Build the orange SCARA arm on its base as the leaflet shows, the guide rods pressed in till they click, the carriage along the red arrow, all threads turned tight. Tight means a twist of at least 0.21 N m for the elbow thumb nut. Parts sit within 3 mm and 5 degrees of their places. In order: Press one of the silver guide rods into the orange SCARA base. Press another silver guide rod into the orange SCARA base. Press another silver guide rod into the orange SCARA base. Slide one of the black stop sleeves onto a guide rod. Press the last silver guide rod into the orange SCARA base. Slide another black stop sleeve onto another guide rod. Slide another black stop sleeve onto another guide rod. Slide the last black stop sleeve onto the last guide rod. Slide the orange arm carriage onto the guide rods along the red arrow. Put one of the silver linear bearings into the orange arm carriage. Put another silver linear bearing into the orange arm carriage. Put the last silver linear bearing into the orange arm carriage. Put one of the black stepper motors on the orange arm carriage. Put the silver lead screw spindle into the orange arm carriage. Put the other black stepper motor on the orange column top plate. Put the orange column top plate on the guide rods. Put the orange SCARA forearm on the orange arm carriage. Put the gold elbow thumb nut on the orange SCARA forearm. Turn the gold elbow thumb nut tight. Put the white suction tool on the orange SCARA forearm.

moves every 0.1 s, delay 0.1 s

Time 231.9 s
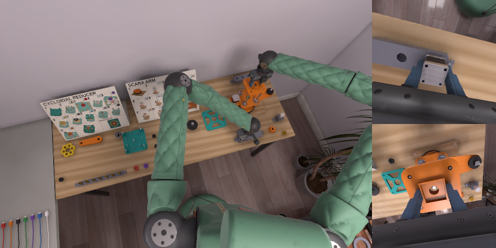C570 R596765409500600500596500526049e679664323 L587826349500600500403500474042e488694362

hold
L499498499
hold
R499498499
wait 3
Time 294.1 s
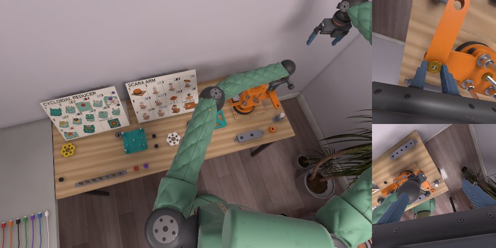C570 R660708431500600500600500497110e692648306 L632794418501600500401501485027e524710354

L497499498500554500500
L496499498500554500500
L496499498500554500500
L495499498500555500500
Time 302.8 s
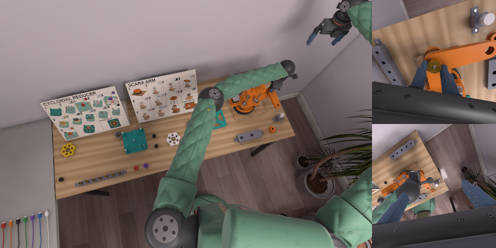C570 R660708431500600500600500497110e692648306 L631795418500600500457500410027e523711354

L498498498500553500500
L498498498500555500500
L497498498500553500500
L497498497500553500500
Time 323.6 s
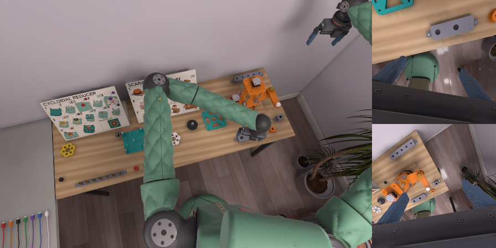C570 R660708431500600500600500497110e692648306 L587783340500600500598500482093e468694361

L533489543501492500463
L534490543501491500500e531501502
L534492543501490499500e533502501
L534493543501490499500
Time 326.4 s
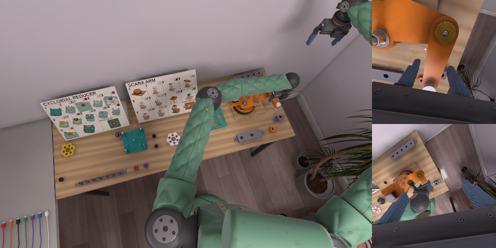C570 R660708431500600500600500497110e692648306 L636799402500600500597500523056e521711354

hold
L499498499500500500460
L499498499500500500460
L499498498500500500460
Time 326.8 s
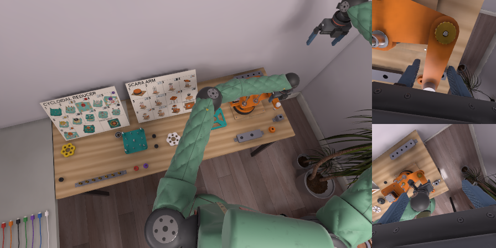C570 R659708431500600500600500497110e692648306 L636799402500600500597500523038e521711354

L499498498500500500462
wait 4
L499498499
hold
L499498500
L500498500500499500500
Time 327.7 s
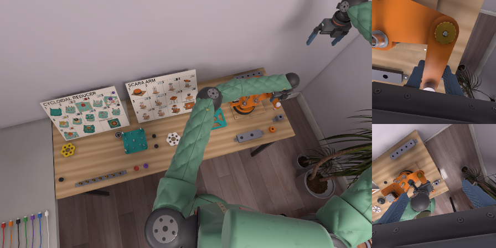C570 R659708431500600500600500497110e692648306 L636799402500600500597500523037e521711354

hold
L500498500
hold
L499498499
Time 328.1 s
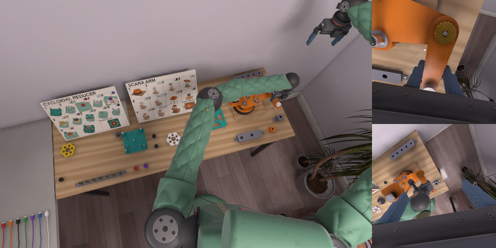C570 R659708431500600500600500497110e692648306 L636799402500600500597500525037e522711354

hold
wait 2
L499498499500500500519
hold
hold
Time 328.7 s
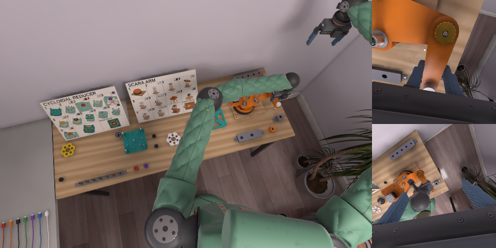C570 R660708431500600500600500497110e692648306 L636799402500600500597500525050e522711354

hold
L498493499
L498484499
L497472497
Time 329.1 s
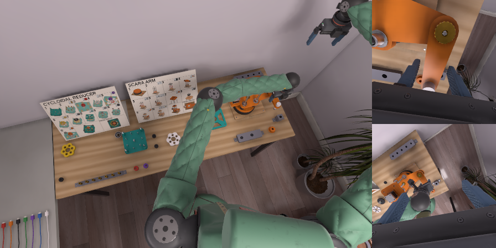C570 R660708431500600500600500497110e692648306 L636798402500600500597501525056e521710354

L495461494
L486460485
L474470471
L465481462500500500540
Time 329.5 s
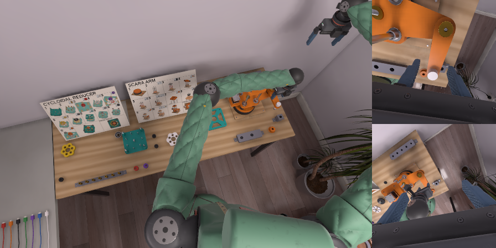C570 R660708431500600500600500497110e692648306 L632784398500600500597500525056e511700358

L462489459500500500540
L462494457500500500540e465494506
L462496457499500500540
L461497456499500500520
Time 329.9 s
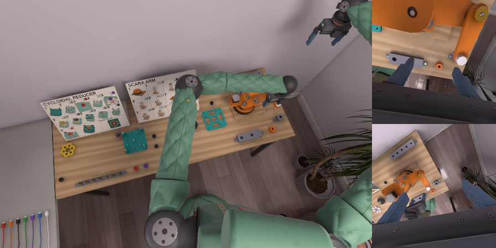C570 R659708431500600500600500497110e692648306 L617780381500600501597500524097e492694361

L461500457
L462501457
L462501457
L461502456
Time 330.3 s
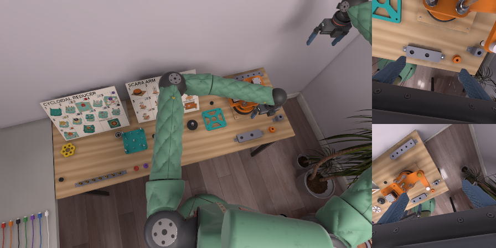C570 R660708431500600500600500497110e692648306 L602780363500600501597499524110e477693362

L461503457
L461506457e473503498
L462508458e475504497
L464511459e477506498
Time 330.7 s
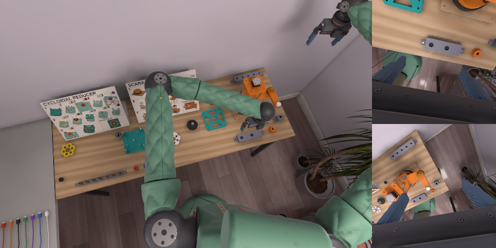C570 R659708431500600500600500497110e692648306 L586782346500600501597499524110e464692361

Re492508511 L466516462e479512497
L474518471
L484518483
L494513492
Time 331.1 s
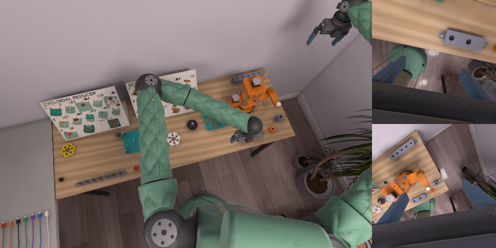C570 R659708431500600500600500497110e692649306 L574789332500600501597500524110e457696360

hold
hold
hold
hold
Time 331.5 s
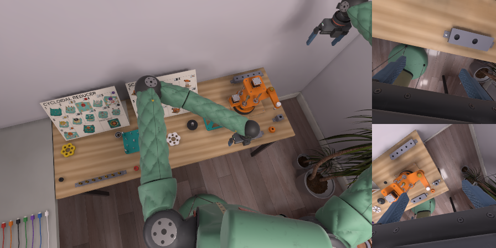C570 R660708431500600500600500497110e692649306 L573791331500600500597500524110e457697360

hold
hold
hold
hold
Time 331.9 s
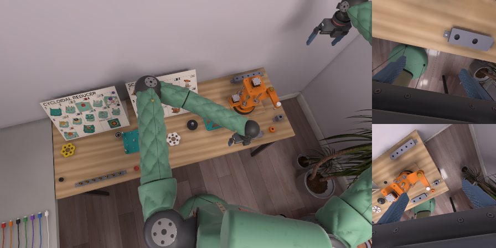C570 R659708431500600500600500497110e692649306 L573791331500600500597500524110e457697360

L499499499
hold
hold
hold
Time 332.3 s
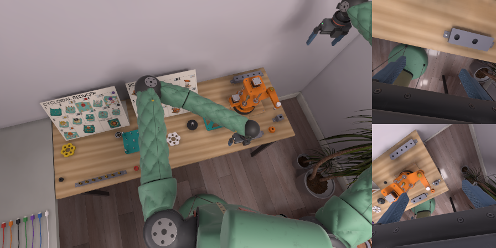C570 R660708431500600500600500497110e692649306 L573791331500600500597500524110e457697360

hold
hold
hold
hold
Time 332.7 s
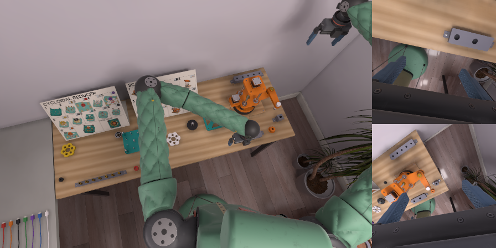C570 R659708431500600500600500497110e692649306 L573791331500600500597500524110e457697360

done
